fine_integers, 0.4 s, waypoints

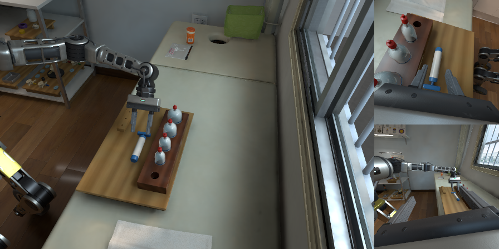R 423 -90 980, -17 98 -7, 95 18 25, 110. L 540 364 774, 18 -62 -77, -96 -28 0, 44. Base. Camera 973 -232 1510, -28 66 -69, 90 43 5
42339,-8968,98040,-9800,-15077,-12360,11000,53965,36389,77442,20933,-15739,7652,4382,0,0,0

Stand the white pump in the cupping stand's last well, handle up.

42338,-8964,98039,-9799,-15076,-12360,11000,54500,35114,72357,20872,-15804,7603,4382,15,0,-1
